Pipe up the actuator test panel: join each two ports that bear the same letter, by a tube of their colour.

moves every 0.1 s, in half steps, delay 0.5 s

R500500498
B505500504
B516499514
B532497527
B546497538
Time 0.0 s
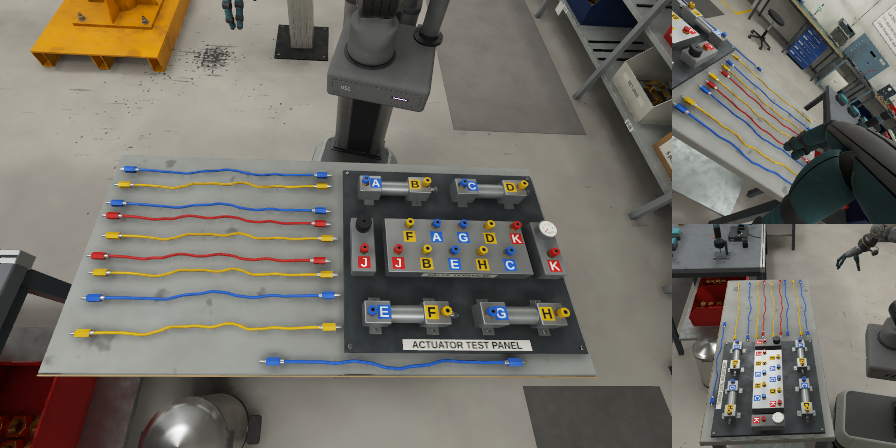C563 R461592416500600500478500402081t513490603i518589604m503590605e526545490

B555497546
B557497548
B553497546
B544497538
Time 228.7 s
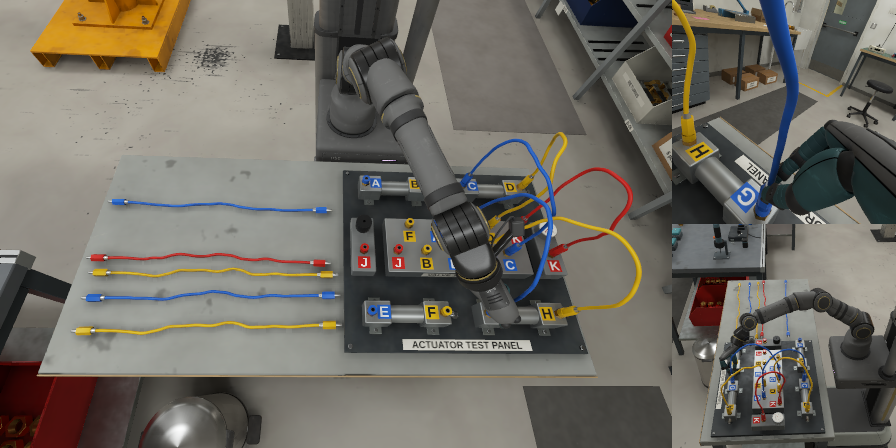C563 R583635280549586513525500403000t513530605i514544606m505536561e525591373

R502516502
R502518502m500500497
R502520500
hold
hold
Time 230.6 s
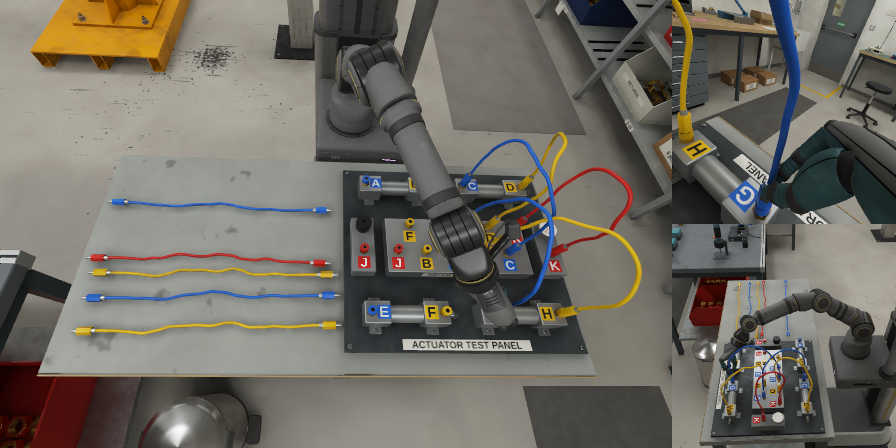C563 R583637280550586512525499403000t514530605i514543606m505538553e525592372

hold
hold
hold
R498498502500500500500
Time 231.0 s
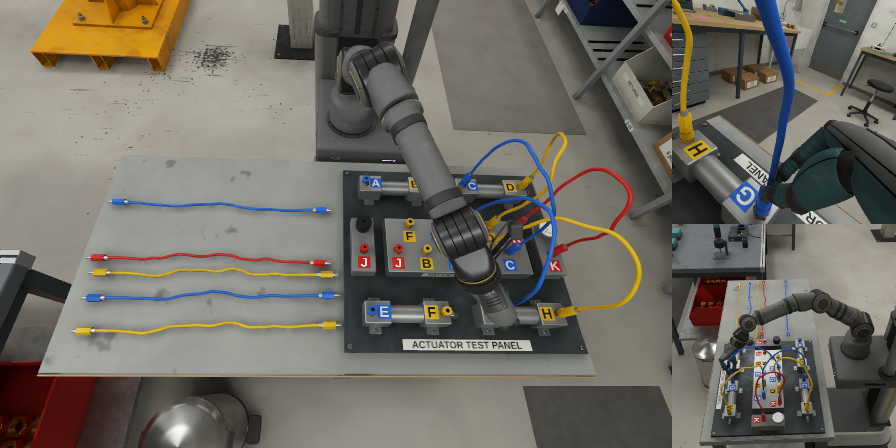C563 R583636280548586513525501403000t513530605i514544606m505538553e525592372

hold
hold
hold
hold
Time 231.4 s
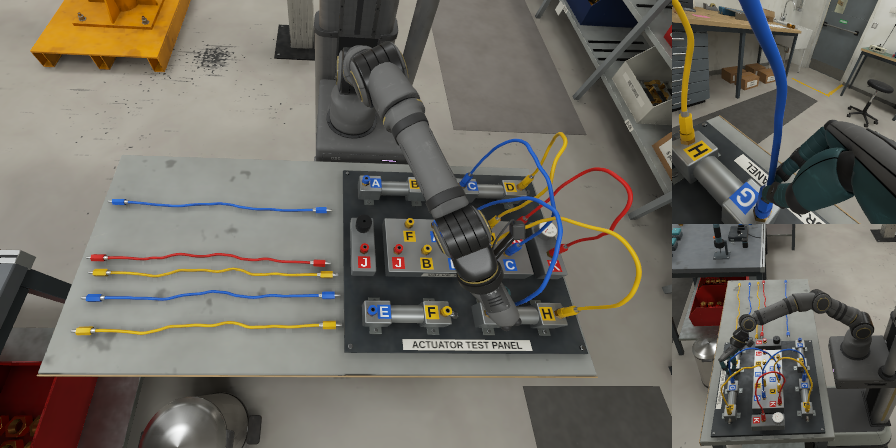C563 R584636280548587513525501403000t512530605i514544606m505538553e525592372

Rt502521491i504480490m500500501
Rt501507496i501496497m500499505
Rt500494499i499510500m500499507
Rt501492500i499512500m500501506
Rt501491500i499512499m500501503
Rt500495500i499506500m500500502
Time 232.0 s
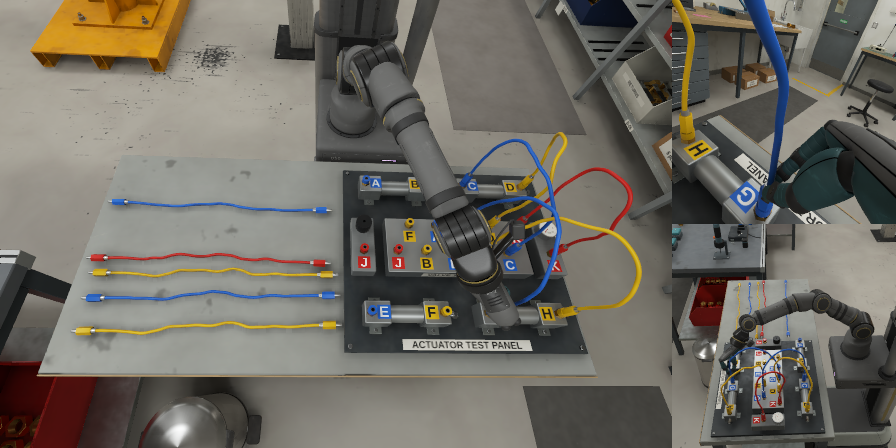C563 R584636280548587513525501403000t513530605i514544606m505538553e525592372

Rt500498500i500502500
R498498500
R488478498500500498500t500501500i500499500m500500501
R472452495
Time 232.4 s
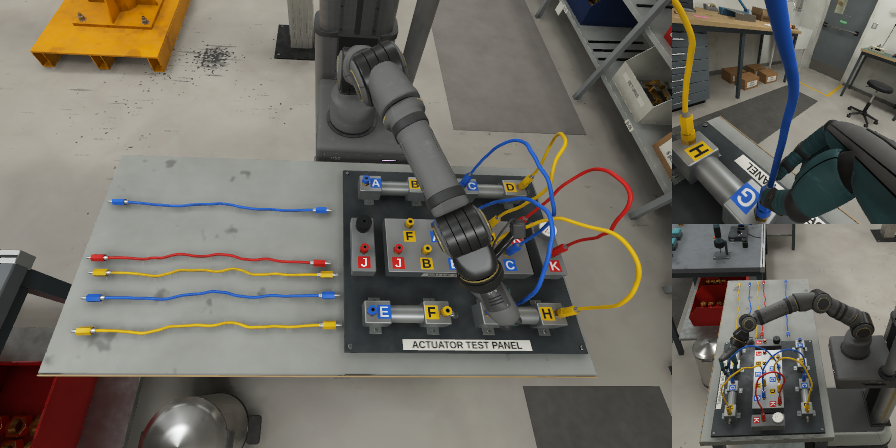C563 R584636280548587513525500403010t513523604i513555605m506538560e525592372

R442432502500502498500
R416428513502502498500
R389444536504502498500
R374464555506502496500
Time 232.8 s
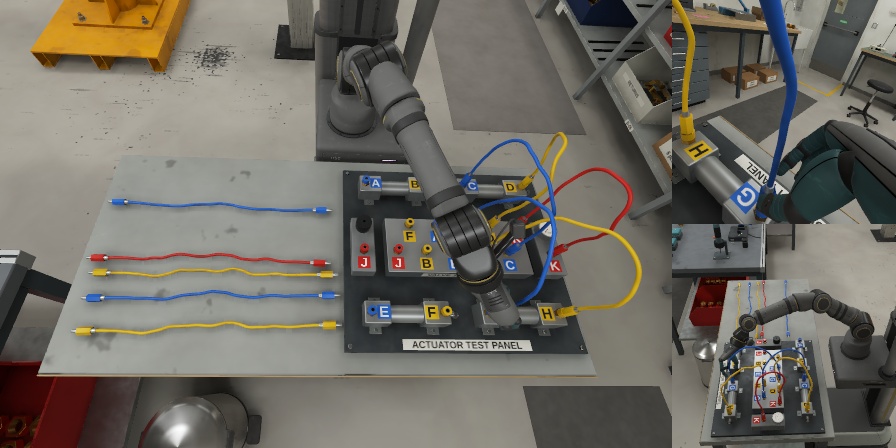C563 R583635280548587513525501403013t513521604i513557605m506537562e525592372

R364488571508504496500
R363506577508504496500
R365518583508506494500
R367526585506506492500
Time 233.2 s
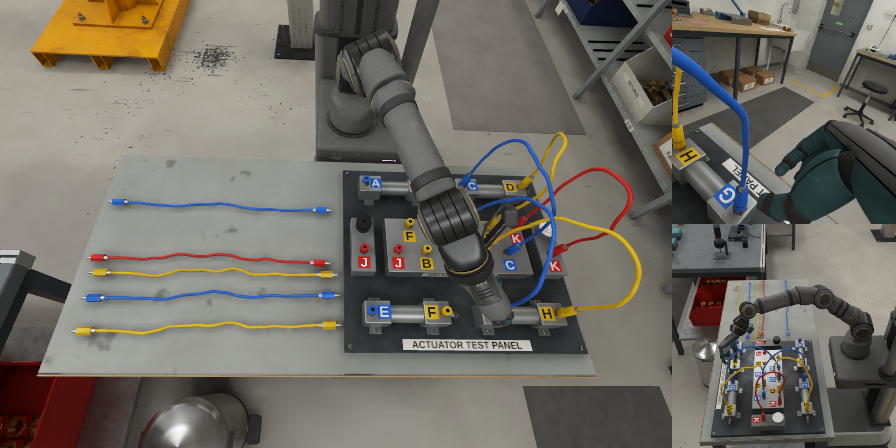C563 R571624282549586513524501403012t513522604i513557605m506537562e519587377

R369532587506508490500
R371536589504510488500
R375540591503512486500
R377544591501514484500
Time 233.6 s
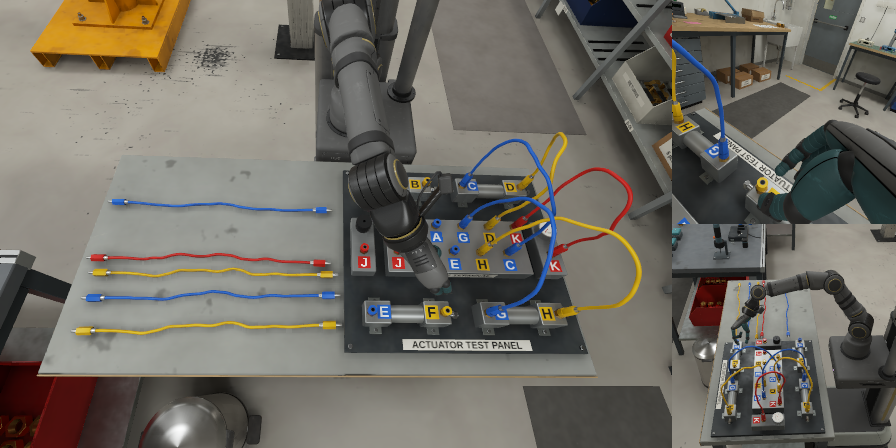C563 R547623294552584515521504402012t513522604i513557605m506537562e509577390

R379550592501514482500
R381554592499512480500
R389558592499512478500
R397564590497512478500
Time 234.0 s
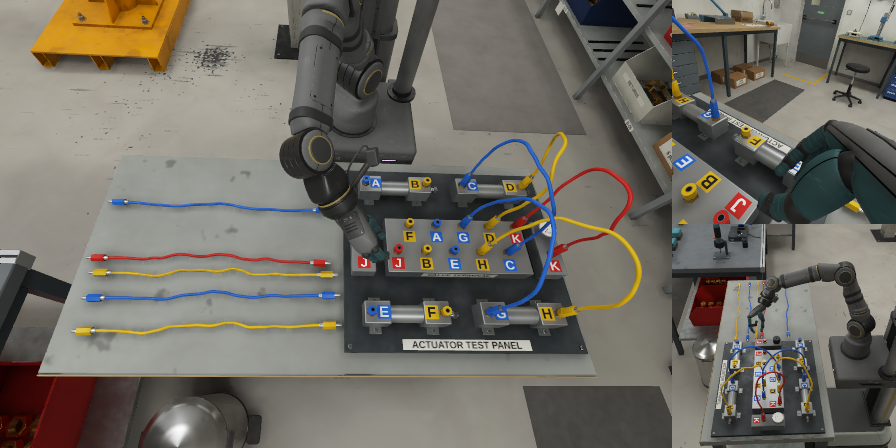C563 R524629310559580513515504401012t513522604i513557605m506537562e504571404

R413568583497512480500
R433568572497510482500
R464560553499506486500
R495552534500504488500
